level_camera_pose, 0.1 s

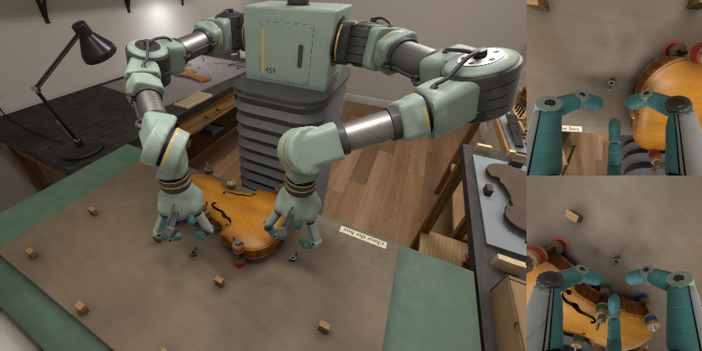R -171 479 389, 0 100 0, -89 0 45, 35, tips 0 -25 132, 22 13 133, -22 13 132. L 70 480 381, 0 100 1, -99 0 -10, 35, tips 0 26 133, 22 -13 133, -23 -13 133. Base. Camera 1392, 0 62 78, 100 0 0
R457620347500600500411500545035t500500500i500500500m500500500 L518620345500600501401500490035t500500500i500500500m500500500 B500500500

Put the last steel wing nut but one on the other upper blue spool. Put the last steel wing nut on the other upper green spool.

R457626346500600500407500536035t500501500i499499500 L518626342499600500408500462036t500501500
